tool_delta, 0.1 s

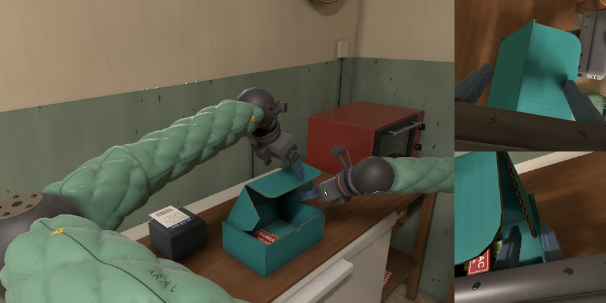R 213 452 861, -54 55 64, 78 2 63, 28. L 132 351 821, 37 85 38, 65 6 -76, 100. Base. Camera 594, -1 35 94, 100 3 0

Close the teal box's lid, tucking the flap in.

R500500500500500500505 L499499500501500500500 B500500500
